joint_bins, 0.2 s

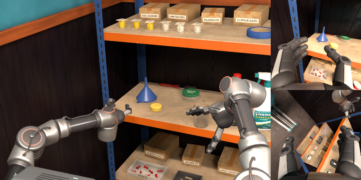R joints 126 25 -96 52 143 -88 -15, 681 -159 199, 9 66 -74, 58 57 58, 126, tips 0 -75 145, 23 74 147, 0 74 147, -23 74 147. L joints 116 21 -123 59 -153 45 8, 919 307 104, 96 28 0, 28 -96 0, 46, tips 0 33 145, 23 -31 147, 0 -31 147, -23 -31 147. Torso joints 471. Base. Camera -404 -477 839, 81 43 -39, 45 -89 -5

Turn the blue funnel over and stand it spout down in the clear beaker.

128 127 128 127 128 128 128 255 128 128 128 128 128 128 128 128 128 128 128 128 128 128 128 127 128 127 128 93 128 128 128 128 128 128 128 128 128 128 128 128 128 148 128 128
